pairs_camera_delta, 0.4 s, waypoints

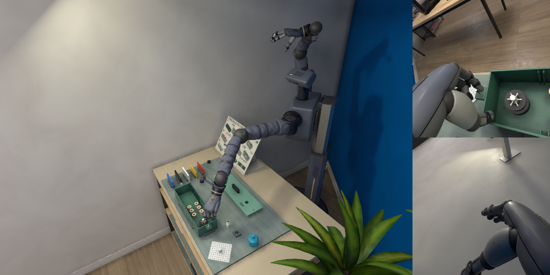R 460 -580 1565, -55 51 66, -84 -36 -42, 96, tips 15 -12 123, 21 106 124, 4 106 125, -13 107 122, -28 104 102. L 16 429 1371, 0 83 56, 49 -49 72, 25, tips 15 -20 125, 15 -74 126, 6 -44 69, -10 -41 62, -22 -41 56. Base. Camera 1219, -10 -84 -53

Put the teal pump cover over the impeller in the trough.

R: position x=+0 y=+0 z=-1 | L: position x=+135 y=+26 z=-60 rotation rx=+2.0 ry=-11.3 rz=-1.0 grip=+19 thumb thumb_x=+0 thumb_y=+13 thumb_z=+0 index index_x=+0 index_y=-13 index_z=+0 middle middle_x=+0 middle_y=+1 middle_z=+5 ring ring_x=+0 ring_y=+0 ring_z=+3 little little_x=+1 little_y=+1 little_z=+3
